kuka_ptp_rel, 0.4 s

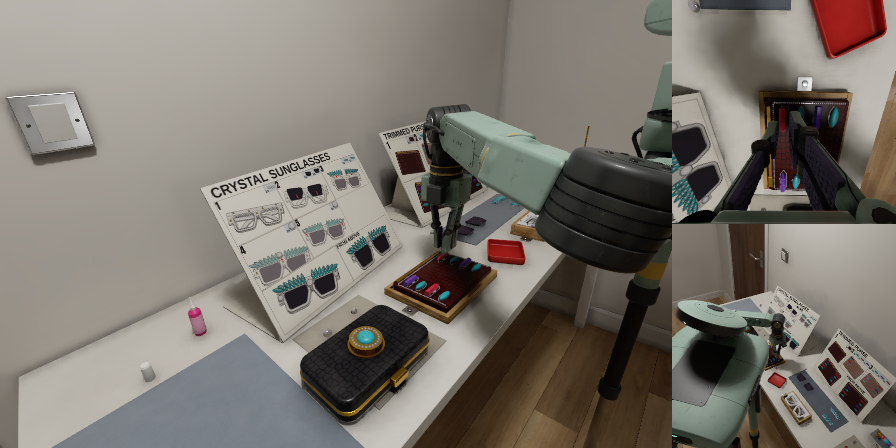R joints -44 99 76 129 75 95 47, 557 -137 68, 0 0 -100, -71 70 0, 13. Torso joints 594. Base. Camera 734 513 401, 7 -92 -39, -99 -4 -10

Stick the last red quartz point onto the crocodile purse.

PTP_REL {A1 -10.60, A2 4.42, A3 -9.20, A4 0.08, A5 -9.60, A6 3.81, A7 7.51}
GRIP(53.0)
